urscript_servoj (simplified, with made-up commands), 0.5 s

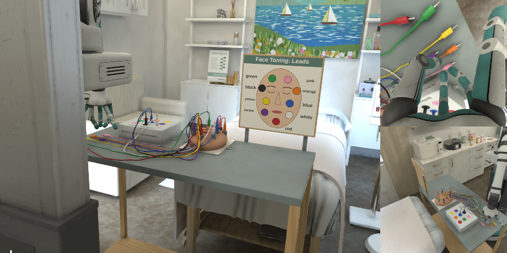R joints -34 59 91 0 30 35, 526 311 60, 0 -1 -100, 100 -2 0, 22, tips 0 -19 147, 108 -35 134, 11 16 147, -11 15 147, -112 -36 130. Torso joints 877. Base. Camera -589 -612 430, 88 40 -25, 42 -91 3
servoj([-0.5881, 1.0250, 1.5931, -0.0072, 0.5246, 0.6126])
rq_move(220)
set_thumb([0.000, -0.019, 0.147])
set_index([0.108, -0.035, 0.134])
set_middle([0.011, 0.016, 0.147])
set_ring([-0.011, 0.015, 0.147])
set_little([-0.112, -0.036, 0.130])
set_torso([0.877])
set_base([0.000, 0.000, 0.0000])

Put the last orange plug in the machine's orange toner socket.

servoj([-0.5978, 1.0382, 1.5940, 0.0041, 0.5022, 0.6009])
set_index([0.112, -0.036, 0.130])
set_ring([-0.011, 0.016, 0.146])
set_little([-0.113, -0.037, 0.129])
set_base([0.000, 0.000, 0.0002])
